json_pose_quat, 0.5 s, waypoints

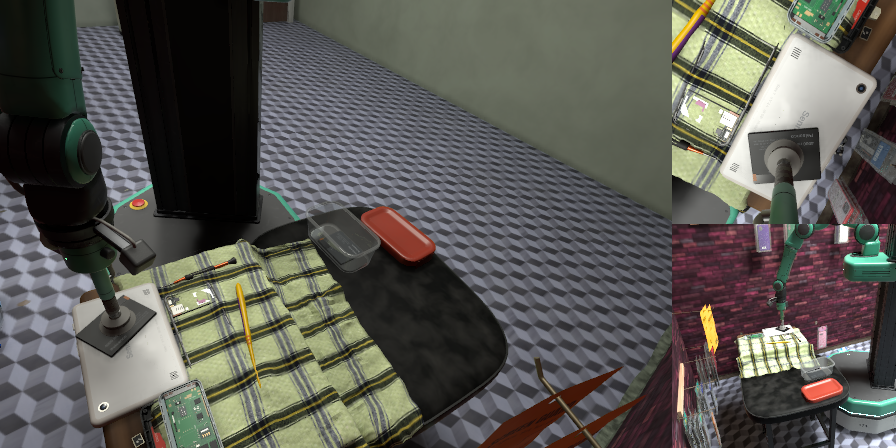R 497 -4 526, -1 0 -100, 88 -47 -1, 40. Camera 825 207 1014, -75 14 -65, 6 99 14
{"arm": {"position": [0.497, -0.004, 0.526], "rotation": [0.003, -0.857, -0.516, 0.002], "gripper": 0.040}}

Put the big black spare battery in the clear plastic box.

{"arm": {"position": [0.498, -0.004, 0.519], "rotation": [0.002, -0.857, -0.516, 0.001], "gripper": 0.000}}
